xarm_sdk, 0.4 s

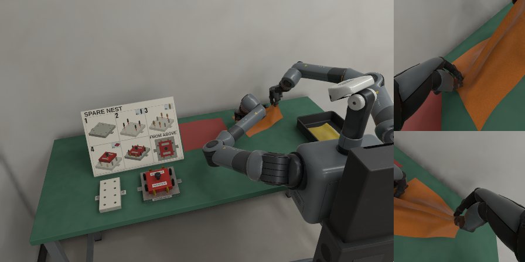R 722 -31 926, 1 0 -100, 100 8 1, 0, tips 15 38 122, 24 50 123, 6 45 64, -14 43 56. L 687 147 841, -1 0 -100, -99 -11 1, 0, tips 18 -53 121, 25 -66 124, 6 -46 64, -14 -43 56. Base. Camera -635 560 1778, 81 -10 -58, -16 -99 -6
right.set_servo_cartesian([721.8, -31.3, 925.6, 179.3, 0.1, 94.8])
right.set_gripper_position(0)
right.move_thumb(15.4, 37.5, 122.1)
right.move_index(23.8, 50.3, 123.1)
right.move_middle(5.6, 44.8, 63.7)
right.move_ring(-13.5, 42.7, 56.4)
left.set_servo_cartesian([687.1, 146.7, 841.1, 179.3, 0.3, -83.5])
left.set_gripper_position(0)
left.move_thumb(17.7, -53.3, 121.3)
left.move_index(25.3, -66.1, 124.2)
left.move_middle(5.6, -45.7, 64.3)
left.move_ring(-13.6, -43.3, 56.1)
base.move(0.0, 0.0, 0.0)

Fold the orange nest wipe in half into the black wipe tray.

right.set_servo_cartesian([721.8, -31.4, 925.5, 179.3, 0.1, 94.8])
right.move_thumb(17.8, 46.3, 119.4)
right.move_index(22.8, 42.1, 119.5)
right.move_middle(5.6, 44.8, 63.6)
right.move_ring(-13.4, 42.6, 56.7)
left.set_servo_cartesian([687.4, 146.8, 846.9, 179.3, 0.3, -83.5])
left.move_thumb(18.7, -60.4, 118.3)
left.move_index(24.3, -56.6, 121.4)
left.move_middle(5.6, -45.2, 63.4)
left.move_ring(-13.4, -43.4, 56.1)
